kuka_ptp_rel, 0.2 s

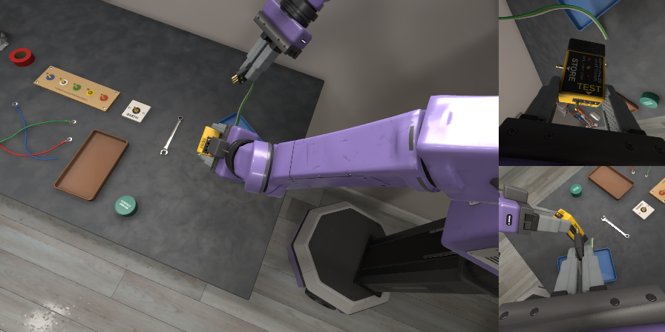R joints 141 -10 23 78 43 -41 125, 607 75 301, 29 58 -76, 91 -42 3, 9. L joints 145 2 -2 111 -68 23 79, 612 205 195, 67 -28 -69, -14 86 -49, 60. Torso joints 765. Camera 443 437 705, 14 -40 -91, -86 -50 9

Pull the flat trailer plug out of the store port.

R: PTP_REL {A1 0.71, A2 -0.15, A3 -0.24, A4 -0.41, A5 0.24, A6 -1.26, A7 1.95}
R: GRIP(0.0)
L: PTP_REL {A1 -1.79, A2 3.64, A3 -0.08, A4 -0.02, A5 1.63, A6 1.22, A7 6.75}
L: GRIP(49.6)
